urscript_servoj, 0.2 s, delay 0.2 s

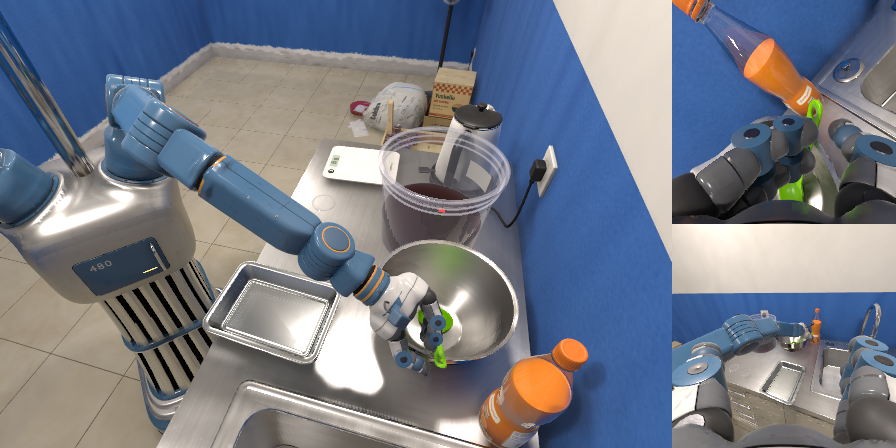R joints -1 -8 -3 130 81 59 -27, 386 -55 477, 39 92 -7, 91 -40 -12, 115, tips 0 -72 116, 15 70 117, -15 70 117. L joints -6 73 -59 57 140 3 -51, 763 457 173, 75 49 -45, 16 -79 -59, 16, tips 0 54 116, 15 16 98, -15 16 98. Torso joints 286. Camera 926 195 701, -62 33 -72, 49 87 -2
servoj([-0.0099, -0.1323, -0.0491, 2.2746, 1.4209, 1.0320, -0.4736]) # right
rq_move(0) # right
set_thumb([0.000, -0.072, 0.116]) # right
set_index([0.015, 0.070, 0.117]) # right
set_middle([-0.015, 0.070, 0.117]) # right
servoj([-0.1029, 1.2709, -1.0364, 0.9922, 2.4376, 0.0486, -0.8879]) # left
rq_move(220) # left
set_thumb([0.000, 0.054, 0.116]) # left
set_index([0.015, 0.016, 0.098]) # left
set_middle([-0.015, 0.016, 0.098]) # left
set_torso([0.286])

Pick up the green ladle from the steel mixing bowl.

servoj([0.0758, 1.2903, -0.7816, 0.7276, 2.3345, -0.1036, -0.9870]) # left
rq_move(221) # left
set_index([0.015, 0.015, 0.098]) # left
set_middle([-0.015, 0.015, 0.098]) # left
